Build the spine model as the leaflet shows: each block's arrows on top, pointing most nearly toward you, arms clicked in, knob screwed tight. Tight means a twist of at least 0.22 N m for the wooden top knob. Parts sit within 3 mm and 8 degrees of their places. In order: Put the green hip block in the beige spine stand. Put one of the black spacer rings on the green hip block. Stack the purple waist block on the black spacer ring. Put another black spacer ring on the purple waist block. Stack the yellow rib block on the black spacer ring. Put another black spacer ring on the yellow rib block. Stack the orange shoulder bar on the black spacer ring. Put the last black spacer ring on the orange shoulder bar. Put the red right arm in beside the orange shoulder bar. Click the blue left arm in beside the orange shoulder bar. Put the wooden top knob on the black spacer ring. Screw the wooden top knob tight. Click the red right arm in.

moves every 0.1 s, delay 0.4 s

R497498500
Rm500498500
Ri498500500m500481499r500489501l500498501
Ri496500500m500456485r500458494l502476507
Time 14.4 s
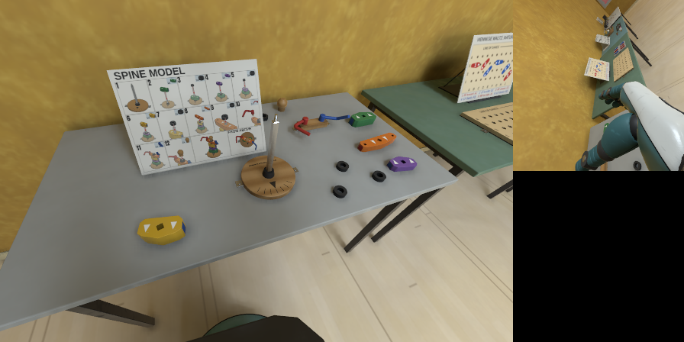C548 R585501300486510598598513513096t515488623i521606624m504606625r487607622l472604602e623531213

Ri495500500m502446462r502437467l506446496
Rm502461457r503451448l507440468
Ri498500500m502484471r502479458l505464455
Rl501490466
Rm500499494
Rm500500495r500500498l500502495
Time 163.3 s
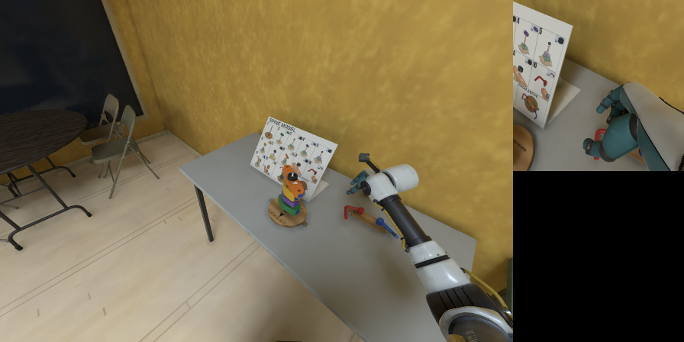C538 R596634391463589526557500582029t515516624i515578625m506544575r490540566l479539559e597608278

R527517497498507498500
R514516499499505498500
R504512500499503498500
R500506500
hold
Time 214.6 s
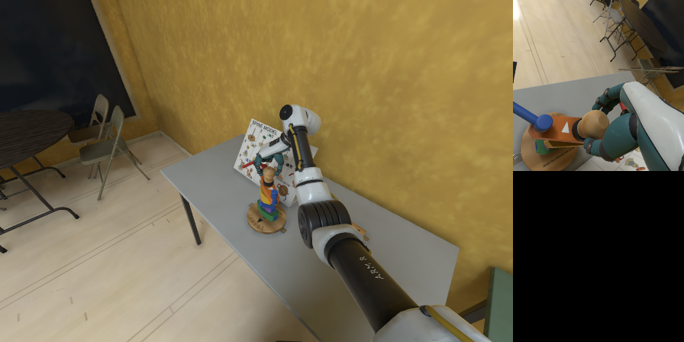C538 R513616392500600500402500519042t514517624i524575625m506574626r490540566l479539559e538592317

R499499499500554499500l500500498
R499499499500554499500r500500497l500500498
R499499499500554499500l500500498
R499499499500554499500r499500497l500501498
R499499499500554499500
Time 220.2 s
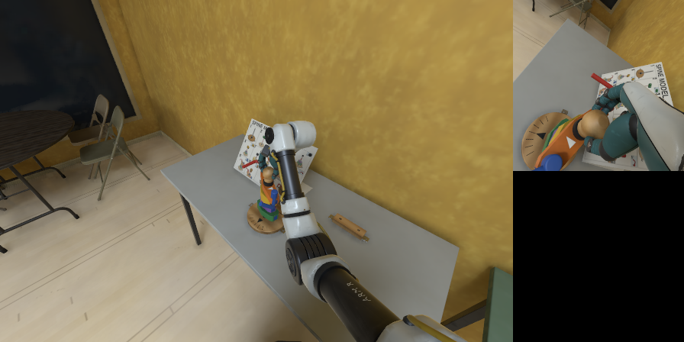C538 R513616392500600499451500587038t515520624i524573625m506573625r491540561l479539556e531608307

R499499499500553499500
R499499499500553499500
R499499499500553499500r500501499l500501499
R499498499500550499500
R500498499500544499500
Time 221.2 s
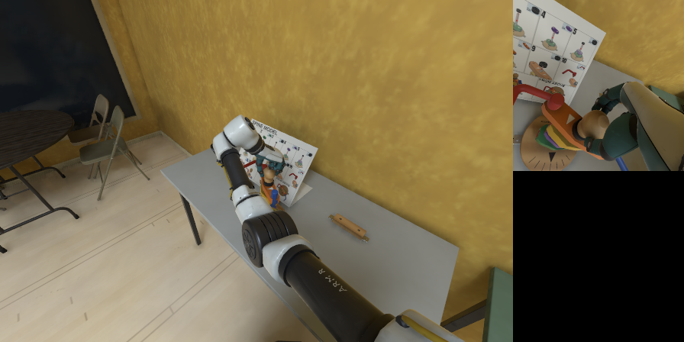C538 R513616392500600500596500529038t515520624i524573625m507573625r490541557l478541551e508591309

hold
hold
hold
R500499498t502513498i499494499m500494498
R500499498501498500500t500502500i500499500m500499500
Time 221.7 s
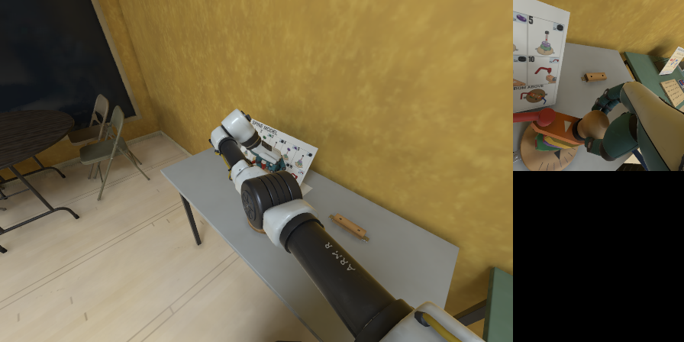C538 R513616392500600499600500493038t514520624i524573625m507573625r490543556l478542551e508571316

R499499498500491500500t500498500i500502500m500502500
R499499498500483500500t500497500i500504500m500504500
R499499498500479500500t500496500i500505500m500505500
R499499498500474500500
R499498498500466499500r500499501l500499501
R499498498500459499500t501500500r500499502l501497503
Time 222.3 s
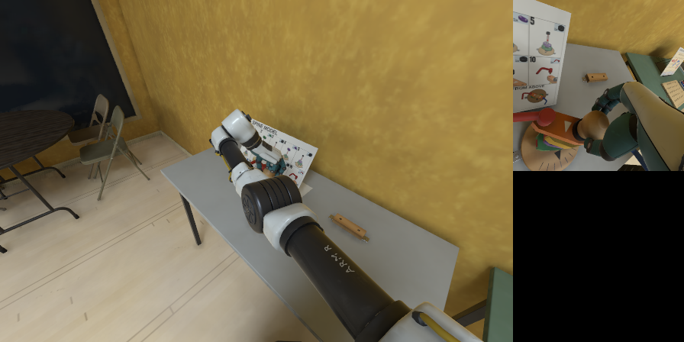C538 R513616393500600500600500498041t515518625i524574626m507574626r490543556l478542551e508575315

R499499498500453500500r500498506l500499504
R500499498500449500500t500501500r500499504l500499503
R501499498501447500500l501499505
R500498499501446500500r500498503l501499504
R499498499500446500500r500498503l501500504
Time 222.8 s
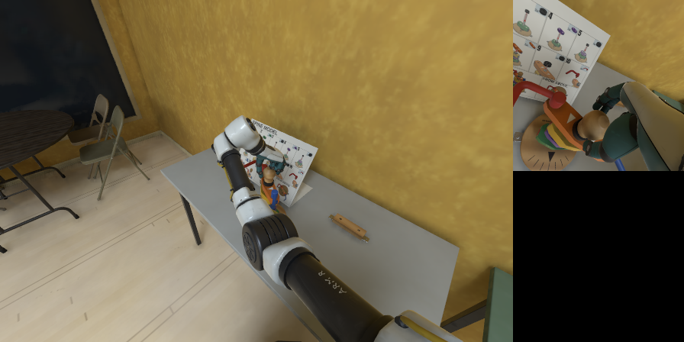C538 R513616392500600499588500548050t515514625i524578626m507579626r490542557l478540552e508595307

R499498499500446500500r500499503l500500502
R499497499500446500500
R499498499500446500500r500501501
R499498499500446500500r500501501
R500498498499446501500
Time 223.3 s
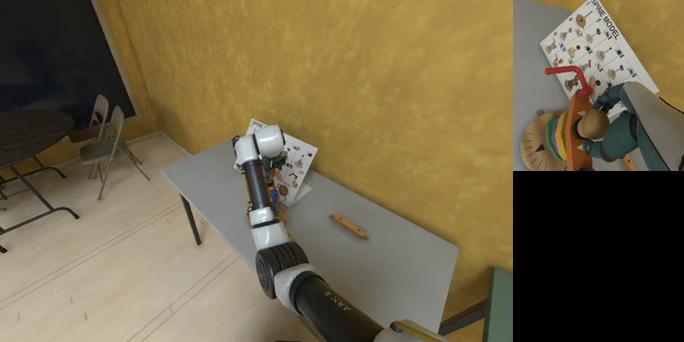C538 R513616392500600499516500599049t515515625i524578626m507579626r490539563l479539558e516609301

R500497498499446501500
R500497498499448501500
R499498499499453501500
R499498498499461501500t500505500i500495500m500494500
R500497498500477501500
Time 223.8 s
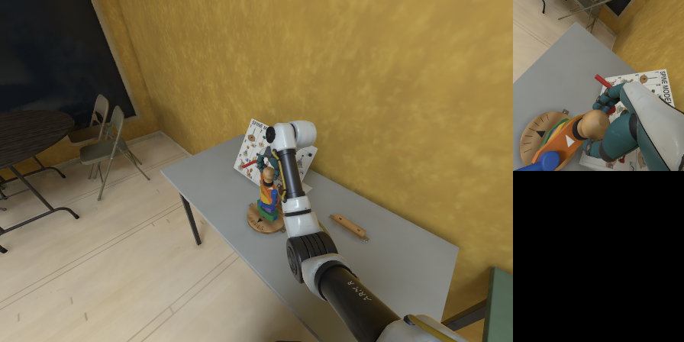C538 R513616392501600500429501571049t515515625i524578626m507579626r490540565l479539559e533606308

R500497498500493500500t500505500i500495500m500494500
R500498498500514500500t500499500m500499500
R499498498500530500500t500507499i499496499m500495498
R500499498500543500500t502515497i499493498m499492497r500500497l501500498
R500499499500550499500t502521495i498490498m499489496
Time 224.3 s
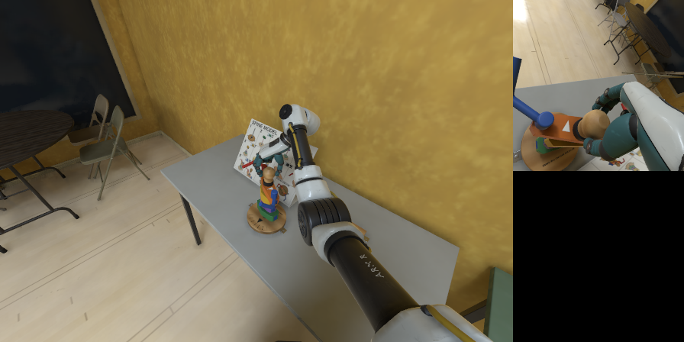C539 R513616392500600500400500506042t515518625i524575626m507575626r490540566l479539559e537590318

R500498499500553499500r500500497l501500497
R499498499500553500500i499489498m500489497r500500497l501500497
R499498499501553500500
R499498499500554499500r500500497l500500498
R499498499500554499500t501520496r500500497l500500498
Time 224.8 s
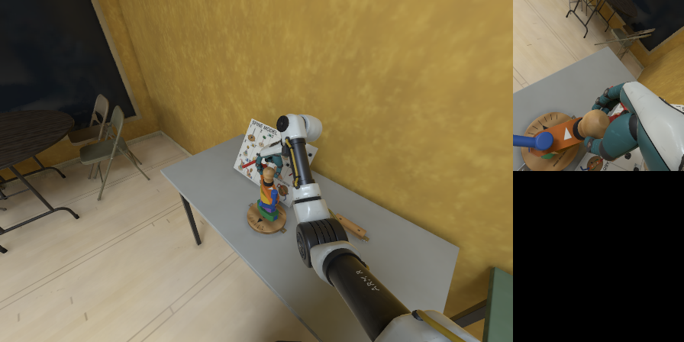C538 R513616392500600500417501556039t515520624i524574625m506574625r490540563l479539558e536603311

R499498499500554499500
R500498498500554499500r499501498l500501498
R500498499500554499500
R500498499500554499500
R499498499500553499500i498490498r500501499l500501499
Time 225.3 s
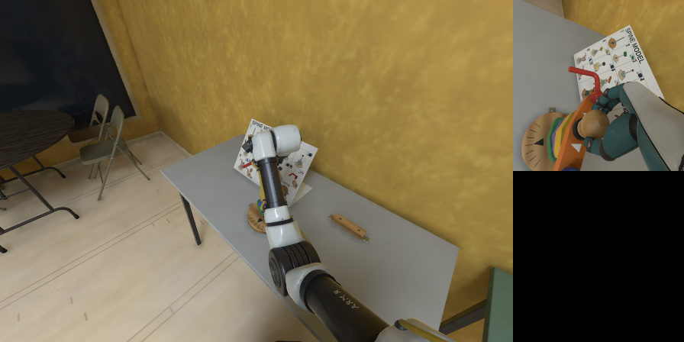C538 R513616392499600499495501600039t515520624i525573625m506573625r491540559l479539554e520610302

R499498499500549499500
R500498499500545499500
R500498498500539500500r500502499l500501499
R500498498500531500500
R500498498500524500500
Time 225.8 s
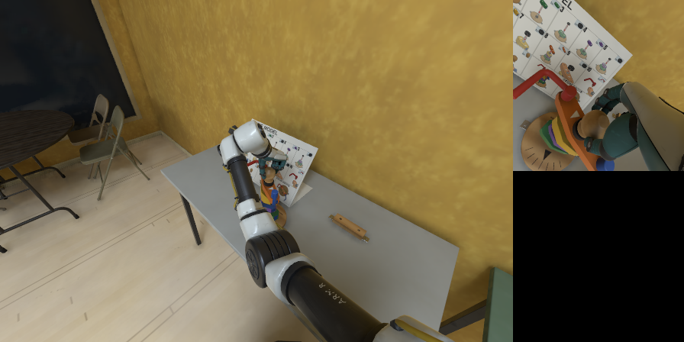C538 R513616392500600500578501563039t515520624i524573625m506573625r490541557l479540552e509599305

R500498498500520500500
R500498498500514500500
hold
hold
hold
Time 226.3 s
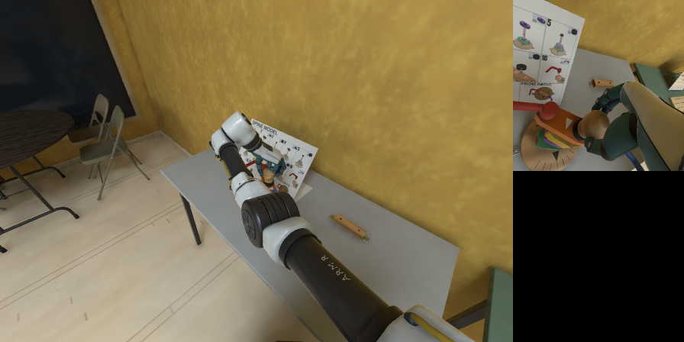C538 R513616392500600500600500505039t514520624i524573625m506573625r490543556l478542551e508579314

hold
hold
R501498497
hold
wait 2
Rt502513498i499494499m500494499
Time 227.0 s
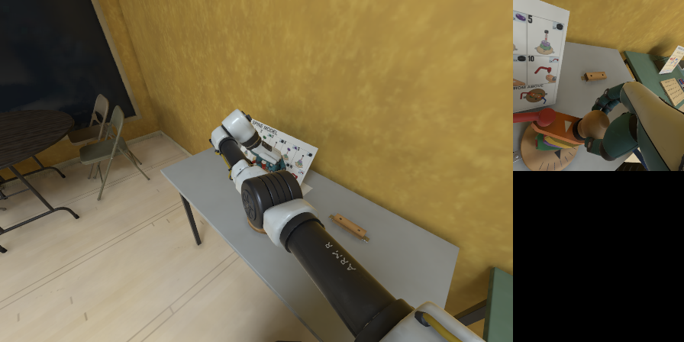C538 R513616392500600499600500493039t514520624i524573625m506573625r490543556l478542551e508570316

R500499497500498499500t500502500i500499500m500499500
R500499497500490500500t500498500i500502500m500502500
R500499497500481500500t500497500i500504500m500504500
R500499497500476500500t499497500i500505500m500505500
R499498498501468500500i500503500
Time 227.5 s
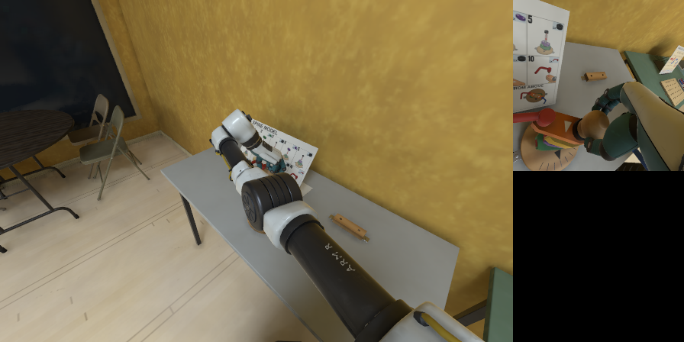C538 R514616392500600500600500493039t515519625i524573625m506573626r490543556l478542551e508572316

R499498498501461500500t500499500
R499499498500455499500r500499502l500499501
R499499498500451499500r500498506l501498505
R499498499500448500500t500501500r500499505l500499504
R500498499500447500500r500499503l500499503
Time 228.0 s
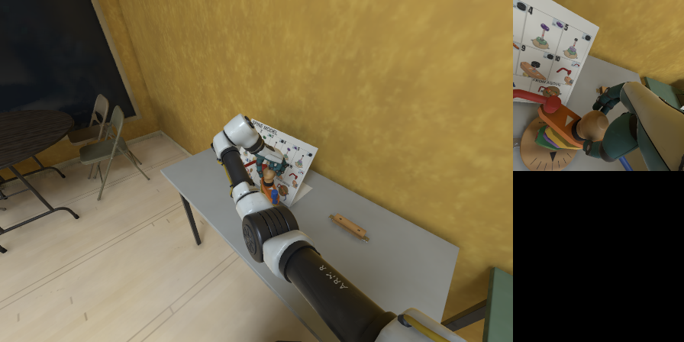C538 R514616392499600500594501533049t514515625i524578625m506578626r490543556l478542551e508589310

R500498499500446500500i500501500r500500502l500500502
R500498499501445500500
R499498499501446500500r500500502l501500502
R499498498500446500500r500500502
R499498498499446500500l500500502
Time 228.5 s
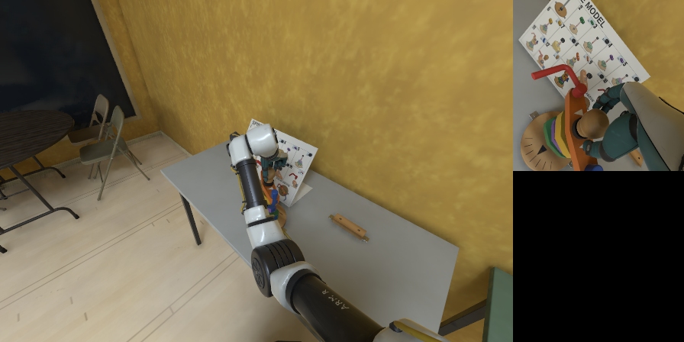C538 R514616392500600499534501594048t515515625i524578625m506579626r490541561l478540555e512606301

R499498499499446501500r500500502l500500502
R499498499499447501500
R500498498499447501500
R500498498499450501500r500499501
R500498498499456501500
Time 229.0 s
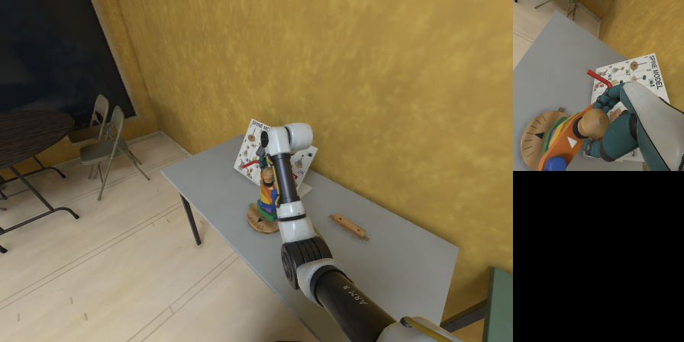C538 R513616392501600500444501583049t515515625i524578625m506579626r490541564l478540558e529609305

R500497498500468501500t500506500i500495500m500494500
hold
R499498498500504500500t500505500i500495500m500494500
R500499498500522499500t500501499i500499500m500498499
R500499498500536499500t501509498i499497499m500495498r500500499l500500499
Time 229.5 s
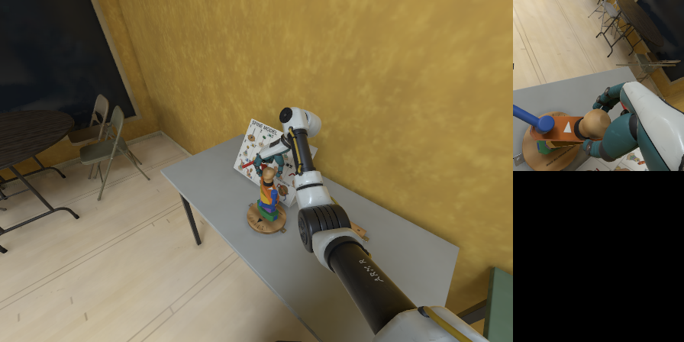C538 R513616392500600500401500513048t515515625i524578625m506578626r490540566l479540559e538594316

R500499498500546500500t502516497i499493499m500491497r500500497l500500497
R500499499500552500500t502520495i499490498m500488496l501500497
R500498499500554500500t502519496r500500497
R500498499500554500500i498490498r500500497l501501498
R500498499500554499500t501518496l500500498
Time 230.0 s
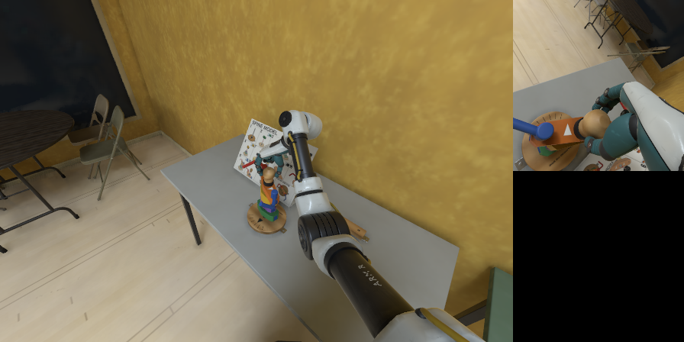C538 R513616392501600500408501539040t514520624i524575625m506576626r490540565l478540559e538598314

R500498499500554499500r500500497l500500498
R501498499500553499500r500500497l500500498
R501498499500554498500t500515497i499492499m499490498l500501498
R501498499500554498500t499512497i499493499m499492498r499501498l500501498
R501498498501555498500l500501498
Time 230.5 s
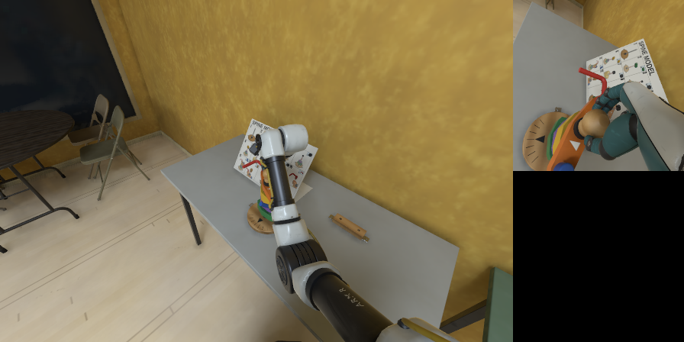C538 R513616392499600499477501597039t516521624i524575625m507575625r491540561l479540555e526610303

R501498498501554499500t499515497i499492499m500492498r500501499
R501498498500551499500t499517496m500491497r500501499l500501499
R501498498500547499500t499520495i499491498m500490497
R501498498500543499500r500501499
R502498498500536500500r500501499
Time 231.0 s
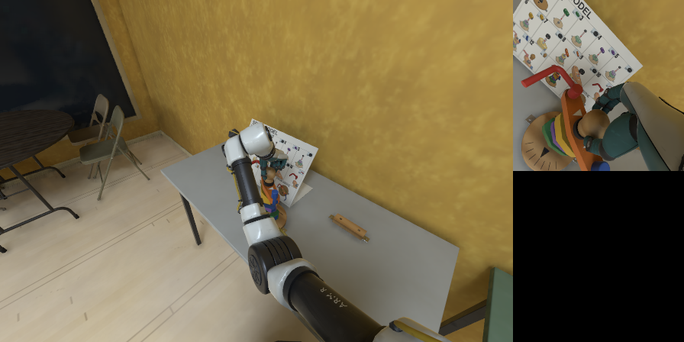C538 R513616392500600500565500576039t516520624i524574625m506574625r490541557l478541552e511604302

R502498498500529500500r500502499
R501498498500524500500
R501498497499517500500
R502498496499509501500
hold
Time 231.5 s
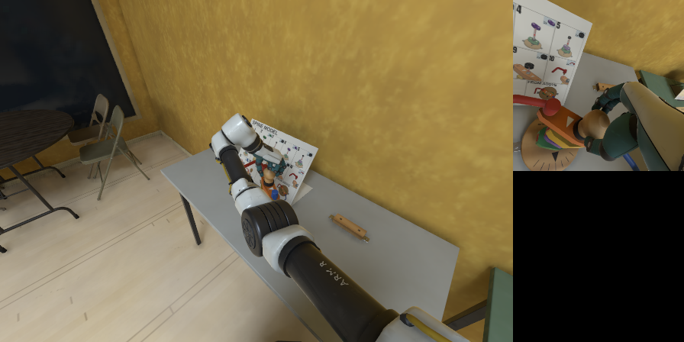C539 R513616392500600500599500513039t515520624i525573625m506574625r490542556l478542551e508586311

R501498496500500500500
hold
hold
Rt501514497i499495499m500494498
R501498497499498500500t500504500i500499500m500498500
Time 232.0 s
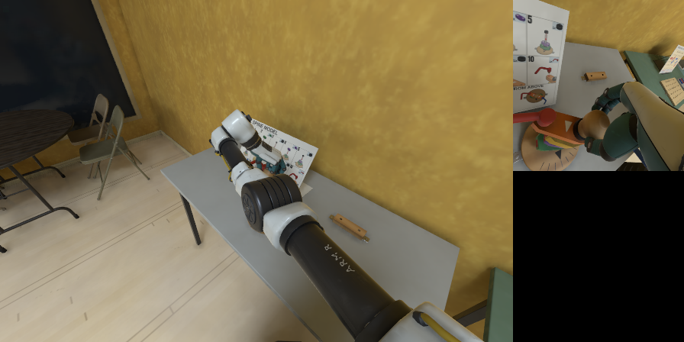C539 R513616392500600500600500493039t514520624i525573625m506574625r490543556l478542551e508572315

R501498497499490500500t500499500i500501500m500501500
R501499497500482501500t499497500i500504500m500504500
R500500497500476501500
R500499498500470500500
R499499499500463499500
R499499498500457500500
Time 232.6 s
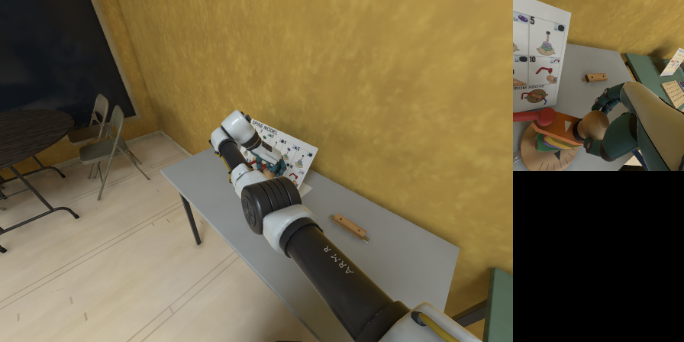C539 R514616392501600500600499498041t515518624i525573625m506574625r490543556l478542551e508576315

R499498498500452500500
R500498498500449500500r500498502l500499502
R500498499500446499500t501500500i499501500r500499504
R500499499500446500500r500497504l501498505
R500498499500446500500r500499505l500499503
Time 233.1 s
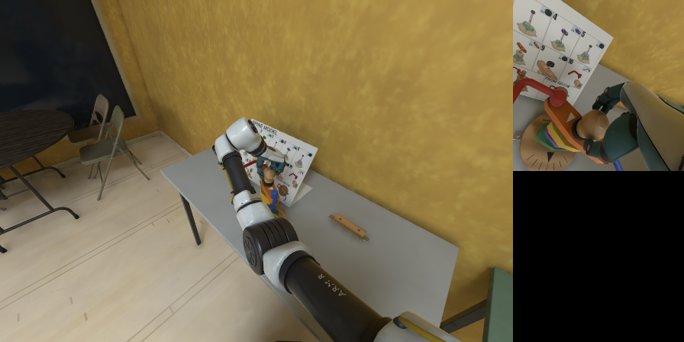C538 R513617392500600500585500552047t514516624i525577625m506578625r490543556l478542551e508597306

R499498499500447500500l501498503
R499498499500446500500r500500504l501498503
R499499498500446501500r500499503l501499503
R499498498500446501500r500500502
R499498498499446501500r500500502
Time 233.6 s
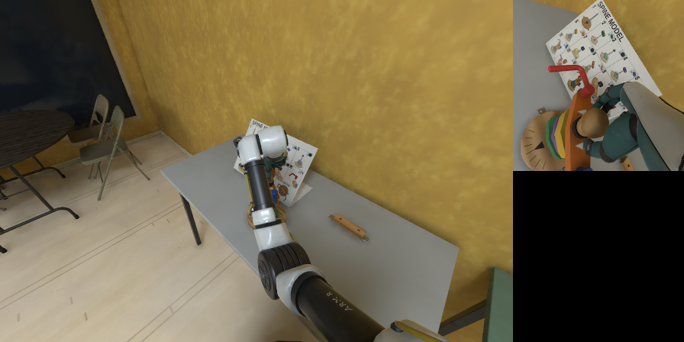C538 R514617392500600499510501599047t515516624i524578625m506578625r490540561l478540555e517609301

R499498499499446501500l500501501
R500498499499448501500
R500498499499455501500
R500497498500466501500t500505500i500495500m500495500
R499497498500482501500
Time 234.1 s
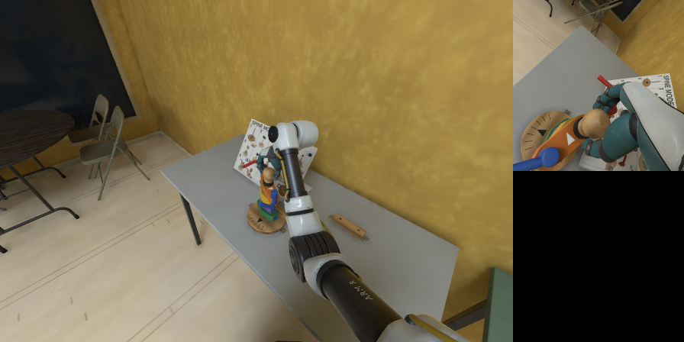C538 R513617392501600500426501567047t515516624i524578625m506578625r490540565l479539559e534606309

R500498497500499500500t500505500m500499500
R500498498500518499500t500501500i499500500m500499500
R500498498500534499500t501509499i499497500m500495499r500500498l500500499
R500499498500545500500t501515497i499492499m500490497r500500497l500500497
R500499498500552500500t502518496i499490499m499489497
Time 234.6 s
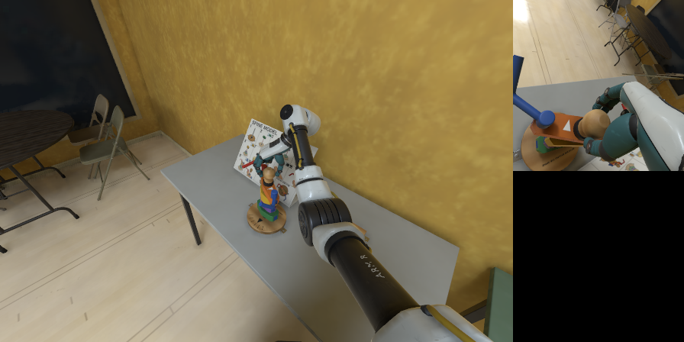C539 R513617392500600500400500506042t515519624i524575625m506576625r491540566l479539559e538590318

R499499499500554500500i499490498r500500497l501500497
R499499499500554500500t501517496i499488498m499487497r500500497
R500499499500554499500t501518496m500488497l501501498
R500499499500554499500r499500497l500500498
R500499499500554499500
